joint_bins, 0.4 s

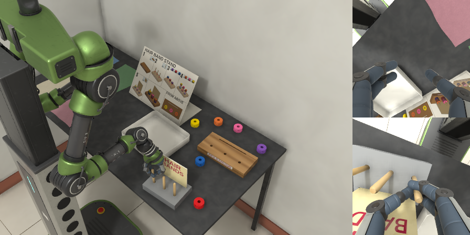R joints -5 -36 122 -39 -74 -103, 261 -270 881, 1 0 -100, -43 90 0, 0, tips 0 -4 142, 12 3 144, -12 3 144. L joints -17 -20 132 -34 -91 -125, 360 201 994, 0 0 -100, 71 71 0, 50, tips 0 34 145, 12 -33 146, -12 -33 146. Torso joints 746. Base. Camera -410 -1071 2214, 52 51 -69, 70 -71 0

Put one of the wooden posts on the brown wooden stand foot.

128 128 128 128 128 128 0 128 123 131 128 131 130 128 131 130 128 128 128 128 128 128 101 128 128 128 128 128 128 128 128 128 128 128 128 128
